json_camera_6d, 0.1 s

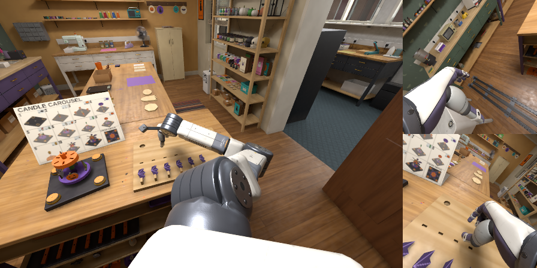R -199 38 787, -21 73 65, -32 -68 66, 17, tips 15 25 125, 15 69 125, 7 44 74, -10 40 66, -22 39 60. L -549 453 -49, 0 79 61, 99 10 -13, 96, tips 15 12 123, 21 -106 124, 4 -106 125, -13 -107 122, -28 -104 102. Base. Head -81 37. Camera 631, 0 -80 -61
{"right": {"position": [-0.199, 0.038, 0.787], "rotation": [-0.924, 0.067, -0.376, -0.317, -0.683, 0.658], "gripper": 0.017, "thumb": [0.015, 0.025, 0.125], "index": [0.015, 0.069, 0.125], "middle": [0.007, 0.044, 0.074], "ring": [-0.010, 0.040, 0.066], "little": [-0.022, 0.039, 0.060]}, "left": {"position": [-0.549, 0.453, -0.049], "rotation": [0.162, -0.600, 0.784, 0.987, 0.099, -0.128], "gripper": 0.096, "thumb": [0.015, 0.012, 0.123], "index": [0.021, -0.106, 0.124], "middle": [0.004, -0.106, 0.125], "ring": [-0.013, -0.107, 0.122], "little": [-0.028, -0.104, 0.102]}, "base": [0.000, 0.000, 0.000], "head": [-1.408, 0.651]}

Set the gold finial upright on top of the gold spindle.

{"right": {"position": [-0.135, 0.033, 0.815], "rotation": [-0.890, 0.163, -0.426, -0.420, -0.658, 0.626], "gripper": 0.017, "thumb": [0.015, 0.025, 0.125], "index": [0.015, 0.069, 0.126], "middle": [0.007, 0.044, 0.074], "ring": [-0.010, 0.040, 0.065], "little": [-0.021, 0.039, 0.059]}, "left": {"position": [-0.549, 0.453, -0.049], "rotation": [0.162, -0.598, 0.785, 0.987, 0.098, -0.129], "gripper": 0.096, "thumb": [0.015, 0.012, 0.123], "index": [0.021, -0.106, 0.124], "middle": [0.004, -0.106, 0.125], "ring": [-0.013, -0.107, 0.122], "little": [-0.028, -0.104, 0.102]}, "base": [0.000, 0.000, 0.000], "head": [-1.406, 0.652]}
